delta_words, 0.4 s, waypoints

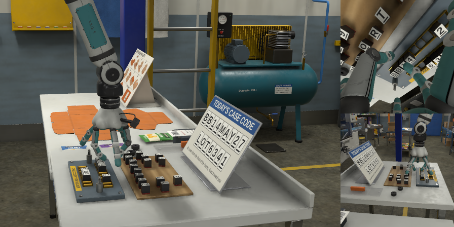R -169 506 1466, 0 100 0, -100 0 1, 92, tips 0 -23 147, 111 -36 130, 12 17 146, -69 95 129, -111 -36 130. Base. Camera 563, 1 25 97, 100 -2 0

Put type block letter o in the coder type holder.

R right 61 down 4 away 45 cw 1 close 1t500500500i501499499m500500500r500500500l499499499
